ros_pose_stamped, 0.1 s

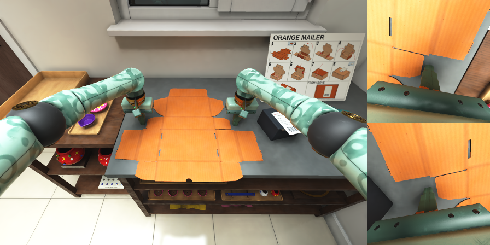R 652 -204 772, 1 -1 -100, -2 100 -1, 0. L 643 198 772, 0 1 -100, -3 100 1, 0. Base. Head 2 48. Camera 178 3 1291, 67 2 -74, 3 -100 0
right_pose: {position: {x: 0.6521, y: -0.2039, z: 0.7721}, orientation: {x: -0.012, y: 1.000, z: -0.004, w: 0.003}}
right_gripper: {position: 0.0000}
left_pose: {position: {x: 0.6426, y: 0.1977, z: 0.7721}, orientation: {x: -0.016, y: 1.000, z: 0.004, w: 0.000}}
left_gripper: {position: 0.0000}
base: {forward: 0.0000, left: 0.0000, turn_left: 0.000}
head: {pan: 0.035, tilt: 0.839}

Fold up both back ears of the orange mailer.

right_pose: {position: {x: 0.6512, y: -0.1901, z: 0.7734}, orientation: {x: -0.013, y: 1.000, z: 0.000, w: 0.002}}
left_pose: {position: {x: 0.6425, y: 0.1877, z: 0.7704}, orientation: {x: -0.015, y: 1.000, z: 0.002, w: -0.001}}
base: {forward: -0.0001, left: 0.0001, turn_left: 0.000}
